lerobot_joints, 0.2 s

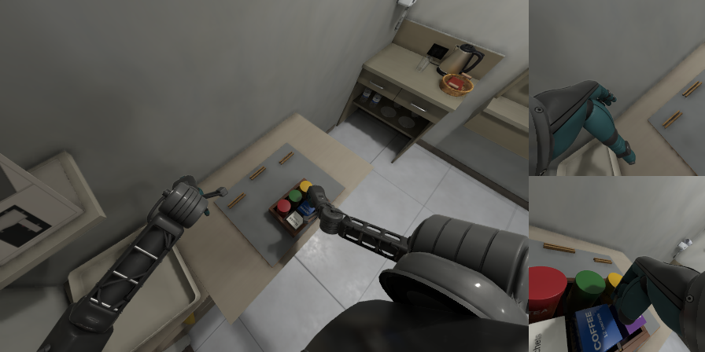R joints -43 27 -1 114 -39 -46 91, 310 -419 109, 26 -13 -96, 70 -65 28, 0, tips 21 44 80, 18 48 125, 6 43 74, -10 40 66. L joints 62 18 -77 102 30 -85 68, 517 -50 357, 0 0 -100, -98 18 0, 96, tips 15 12 123, 21 -106 124, 4 -106 125, -13 -107 122. Torso joints 561. Base. Camera 207 -45 927, 34 -33 -88, -69 -72 0
{"right_j1.pos": -43.0, "right_j2.pos": 27.4, "right_j3.pos": -1.5, "right_j4.pos": 113.8, "right_j5.pos": -39.1, "right_j6.pos": -46.5, "right_j7.pos": 91.3, "right_grip.pos": 0, "right_thumb_x.pos": 21.1, "right_thumb_y.pos": 44.2, "right_thumb_z.pos": 80.4, "right_index_x.pos": 17.5, "right_index_y.pos": 48.3, "right_index_z.pos": 124.7, "right_middle_x.pos": 6.1, "right_middle_y.pos": 43.4, "right_middle_z.pos": 74.4, "right_ring_x.pos": -9.9, "right_ring_y.pos": 40.5, "right_ring_z.pos": 66.4, "left_j1.pos": 61.7, "left_j2.pos": 18.0, "left_j3.pos": -76.6, "left_j4.pos": 102.3, "left_j5.pos": 30.1, "left_j6.pos": -85.0, "left_j7.pos": 67.6, "left_grip.pos": 100, "left_thumb_x.pos": 15.1, "left_thumb_y.pos": 12.0, "left_thumb_z.pos": 123.1, "left_index_x.pos": 21.1, "left_index_y.pos": -105.7, "left_index_z.pos": 124.2, "left_middle_x.pos": 4.0, "left_middle_y.pos": -106.3, "left_middle_z.pos": 125.3, "left_ring_x.pos": -12.5, "left_ring_y.pos": -106.9, "left_ring_z.pos": 121.6, "t1.pos": 561.3, "forward.pos": 0.0, "left.pos": 0.0, "turn_left.pos": 0.0}

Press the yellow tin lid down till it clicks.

{"right_j1.pos": -42.4, "right_j2.pos": 27.0, "right_j3.pos": -1.8, "right_j4.pos": 112.8, "right_j5.pos": -39.7, "right_j6.pos": -46.0, "right_j7.pos": 91.6, "right_grip.pos": 0, "right_thumb_x.pos": 20.7, "right_thumb_y.pos": 44.0, "right_thumb_z.pos": 80.1, "right_index_x.pos": 17.0, "right_index_y.pos": 48.7, "right_index_z.pos": 124.8, "right_middle_x.pos": 6.1, "right_middle_y.pos": 43.4, "right_middle_z.pos": 74.3, "right_ring_x.pos": -10.0, "right_ring_y.pos": 40.1, "right_ring_z.pos": 66.4, "left_j1.pos": 61.7, "left_j2.pos": 18.0, "left_j3.pos": -76.6, "left_j4.pos": 102.3, "left_j5.pos": 30.1, "left_j6.pos": -85.0, "left_j7.pos": 67.6, "left_grip.pos": 100, "left_thumb_x.pos": 15.1, "left_thumb_y.pos": 12.0, "left_thumb_z.pos": 123.1, "left_index_x.pos": 21.1, "left_index_y.pos": -105.7, "left_index_z.pos": 124.2, "left_middle_x.pos": 4.0, "left_middle_y.pos": -106.3, "left_middle_z.pos": 125.3, "left_ring_x.pos": -12.5, "left_ring_y.pos": -106.9, "left_ring_z.pos": 121.6, "t1.pos": 561.3, "forward.pos": -0.2, "left.pos": 0.0, "turn_left.pos": 0.0}
